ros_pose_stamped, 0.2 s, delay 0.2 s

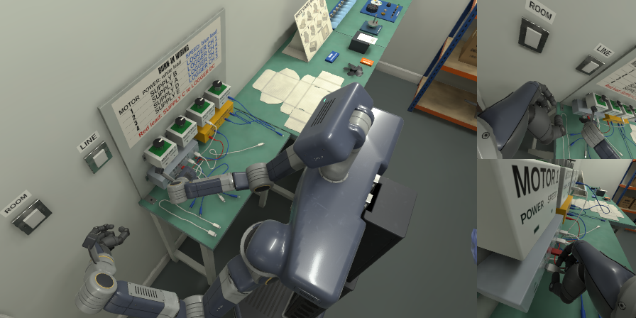R 587 -38 81, 49 -7 -87, -4 -100 5, 5, tips 16 33 106, 18 60 109, 6 45 62, -10 43 56, -22 42 51. L 495 315 371, 8 -87 -48, -94 -23 26, 11, tips 17 -28 106, 17 -66 108, 7 -43 74, -10 -40 66, -21 -39 60. Base. Camera 30 464 1216, 28 -51 -81, -86 -51 2
right_pose: {position: {x: 0.5871, y: -0.0383, z: 0.0814}, orientation: {x: 0.966, y: -0.013, z: 0.255, w: 0.031}}
right_gripper: {position: 0.0046}
right_thumb: {thumb_x: 0.0164, thumb_y: 0.0331, thumb_z: 0.1062}
right_index: {index_x: 0.0180, index_y: 0.0605, index_z: 0.1087}
right_middle: {middle_x: 0.0062, middle_y: 0.0448, middle_z: 0.0625}
right_ring: {ring_x: -0.0100, ring_y: 0.0432, ring_z: 0.0558}
right_little: {little_x: -0.0220, little_y: 0.0418, little_z: 0.0507}
left_pose: {position: {x: 0.4947, y: 0.3149, z: 0.3713}, orientation: {x: 0.716, y: -0.478, z: 0.322, w: 0.394}}
left_gripper: {position: 0.0110}
left_thumb: {thumb_x: 0.0174, thumb_y: -0.0282, thumb_z: 0.1062}
left_index: {index_x: 0.0174, index_y: -0.0657, index_z: 0.1076}
left_middle: {middle_x: 0.0067, middle_y: -0.0429, middle_z: 0.0740}
left_ring: {ring_x: -0.0099, ring_y: -0.0403, ring_z: 0.0658}
left_little: {little_x: -0.0213, little_y: -0.0388, little_z: 0.0597}
base: {forward: 0.0000, left: 0.0000, turn_left: 0.000}

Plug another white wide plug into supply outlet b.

right_pose: {position: {x: 0.5974, y: -0.0383, z: 0.0825}, orientation: {x: 0.966, y: -0.013, z: 0.257, w: 0.029}}
right_gripper: {position: 0.0000}
right_thumb: {thumb_x: 0.0222, thumb_y: 0.0572, thumb_z: 0.0912}
right_index: {index_x: 0.0237, index_y: 0.0375, index_z: 0.0917}
right_middle: {middle_x: 0.0062, middle_y: 0.0447, middle_z: 0.0624}
right_ring: {ring_x: -0.0101, ring_y: 0.0435, ring_z: 0.0557}
right_little: {little_x: -0.0213, little_y: 0.0410, little_z: 0.0515}
left_pose: {position: {x: 0.4956, y: 0.3149, z: 0.3709}, orientation: {x: 0.716, y: -0.478, z: 0.322, w: 0.394}}
left_gripper: {position: 0.0111}
left_thumb: {thumb_x: 0.0172, thumb_y: -0.0279, thumb_z: 0.1062}
left_index: {index_x: 0.0173, index_y: -0.0655, index_z: 0.1076}
left_middle: {middle_x: 0.0066, middle_y: -0.0429, middle_z: 0.0742}
left_ring: {ring_x: -0.0100, ring_y: -0.0402, ring_z: 0.0657}
left_little: {little_x: -0.0210, little_y: -0.0388, little_z: 0.0598}
base: {forward: 0.0001, left: -0.0002, turn_left: 0.000}
